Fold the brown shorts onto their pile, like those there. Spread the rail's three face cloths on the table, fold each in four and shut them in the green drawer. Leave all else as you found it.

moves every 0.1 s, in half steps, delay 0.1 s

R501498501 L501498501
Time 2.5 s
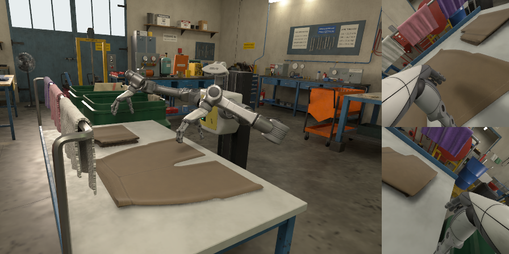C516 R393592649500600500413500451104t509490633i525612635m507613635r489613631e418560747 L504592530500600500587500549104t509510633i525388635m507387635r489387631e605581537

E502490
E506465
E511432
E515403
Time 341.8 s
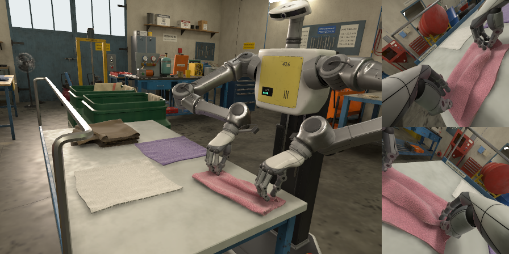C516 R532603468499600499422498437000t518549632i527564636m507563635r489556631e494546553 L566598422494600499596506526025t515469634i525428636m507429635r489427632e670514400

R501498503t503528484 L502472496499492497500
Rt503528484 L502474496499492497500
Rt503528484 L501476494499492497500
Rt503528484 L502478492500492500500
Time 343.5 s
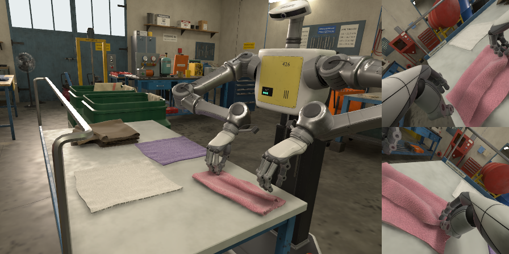C516 R532603468499600499422498437000t518549632i527564636m507563635r489556631e494546553 L566589420496600499591504542043t514478634i525420635m507419635r489418631e668511400

Rt503528484 L490510518500488500500t500502500
Rt503528484 L492514519498488499500
Rt503528484 L492518519497488501500
Rt503528484 L491522516499486502500
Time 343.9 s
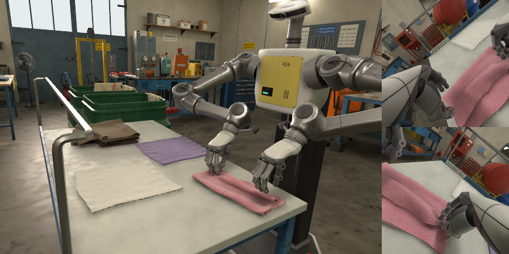C516 R532603468499600499422498437000t518549632i527564636m507563635r489556631e494546553 L564592423497600498587504549047t513481634i525418635m507417635r489417631e664518399

Rt503528484 L492524514499486502500e473536499
Rt503528484 L493526512498486499500
Rt503528484 L494526511498488499500
Rt503528484 L497526510500488500500
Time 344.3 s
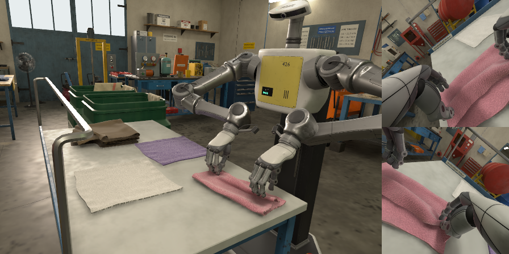C516 R532603468499600499422498437000t518549632i527564636m507563635r489556631e494546553 L562598425496600497581505558047t513481634i525418635m507417635r489417631e659526399

Rt503528484 L498524508499488502500
Rt503528484 L499522506499490502500
Rt503528484 L499520506500492500500
Rt503528484 L500512504498494499500
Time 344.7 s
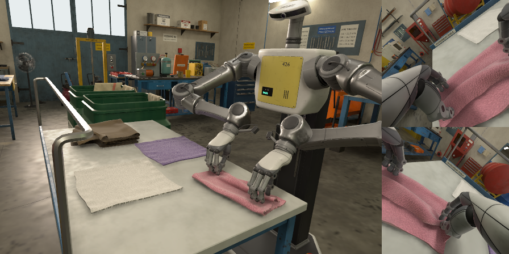C516 R532603468499600499422498437000t518549632i527564636m507563635r489556631e494546553 L562603426496600497577505564047t513481634i525418635m507417635r489417631e657533400

Rt503528484 L501504503
Rt503528484
Rt503528484
Rt503528484 Lt500499500r500501500
Rt503528484 Lr500503500
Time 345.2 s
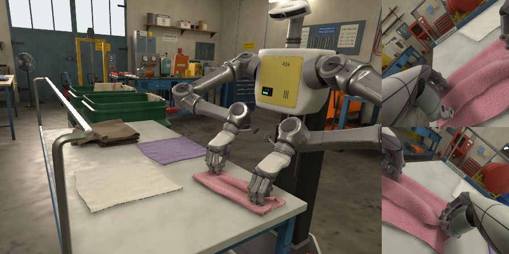C516 R532603468499600499422498437000t518549632i527564636m507563635r489556631e494546553 L562604426496600496575505566047t513481634i525418635m507417635r489417631e657534400

Rt503528484 Lt501489499i499505500m500503500r500506500
Rt503528484 L499498502t502480496i499510499m500505499
Rt503528484 Lt502475494i499514498m500508499r500504500
Rt503528484 Lt502473491i499516496m499510498r500504500
Rt503528484 Lt500485496i499511498r500505500
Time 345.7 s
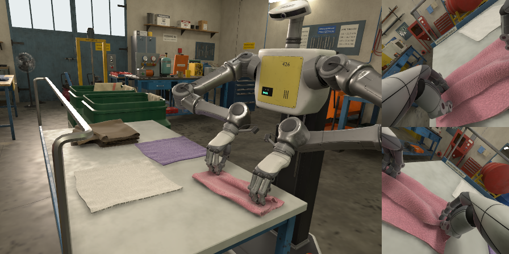C516 R532603468499600499422498437000t518549632i527564636m507563635r489556631e494546553 L561604426496600496575505565017t517460630i524429634m507424634r489423631e656534400

Rt503528484 Lt499492498i499507499m500507499r500506500
Rt503528484 Lt498500501i500503500r500506500
Rt503528484 L499498502t499497500i500506499m500504500r500506500
Rt503528484 Lt498499500i500505499r500505500
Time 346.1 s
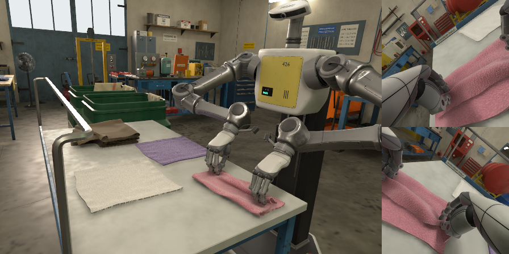C516 R532603468499600499422498437000t518549632i527564636m507563635r489556631e494546553 L561604426496600496575505565004t518453629i524434633m506432633r489430631e656534400

Rt503528484 Lt499492498i499508498m500504500r500504500
Rt503528484 Lt499492498i499508498m500504500r500503500
Rt503528484 L500498500t501482492i499514495m500507498
Rt503528484 Lt501481491i499516494m500507498r500502500
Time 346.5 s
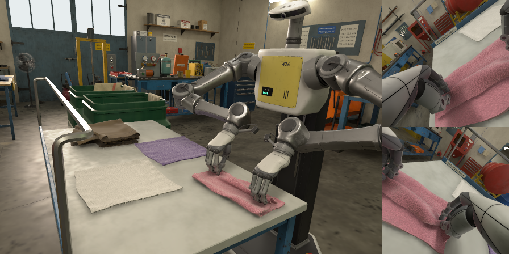C516 R532603468499600499422498437000t518549632i527564636m507563635r489556631e494546553 L561604426496600496575505565001t518452630i524435634m506435634r489435632e656534400

Rt503528484 Lt502478489i498518493m500508497r500503500
Rt503528484 Lt502478489i497518493
Rt503528484 Lt502478488i497519493m499508497r500502500
Rt503528484 L499498502t502477488m499509497r500502500
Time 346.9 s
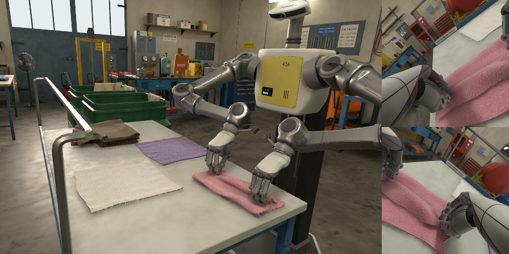C516 R532603468499600499422498437000t518549632i527564636m507563635r489556631e494546553 L561604426496600496575505565000t519451630i524435635m506436634r489438632e656533400

Rt503528484 Lt502477488i498520492
Rt503528484 Lt502476488i497520492m500509497r500502500
Rt503528484 Lt502476487
Rt503528484 Lt502475487i497521492m500509496r500502500
Rt503528484 Lt502475487m500509496
